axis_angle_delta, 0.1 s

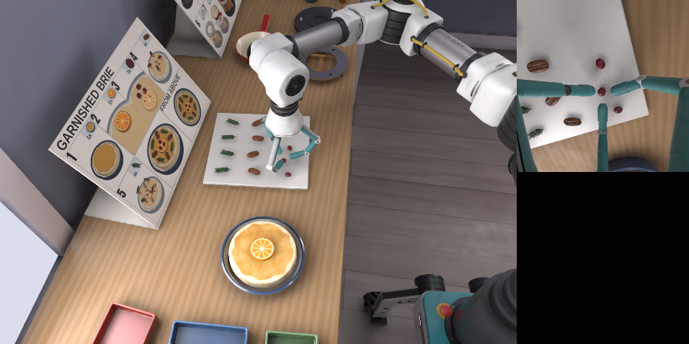R 569 -282 3, 0 0 -100, -62 78 0, 25, tips 0 -19 168, 16 10 167, -16 9 167. Camera 548 341 841, 8 -58 -81, -100 -8 -5

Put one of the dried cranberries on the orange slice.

position: 0.0 0.0 -1.4; rotation: 0.15 -0.03 -0.99 1.4; gripper: 2.5; thumb: 0.0 0.0 0.0; index: 0.0 0.0 0.0; middle: 0.0 0.0 0.0
